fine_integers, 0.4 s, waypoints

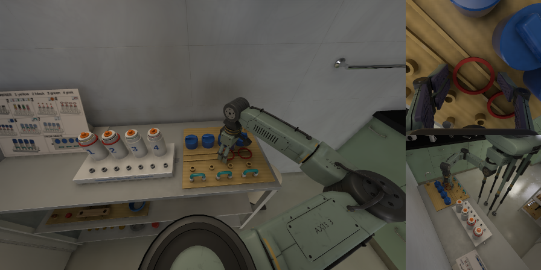R 621 -159 33, 0 0 -100, 71 -71 0, 78. Base. Head -5 45. Camera 237 -7 547, 71 -6 -71, -9 -100 0
62119,-15856,3270,28979,12031,-32,7841,0,0,0,-868,7843

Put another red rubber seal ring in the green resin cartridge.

62125,-15842,3288,28969,12031,-39,3723,12,38,2,-864,7843
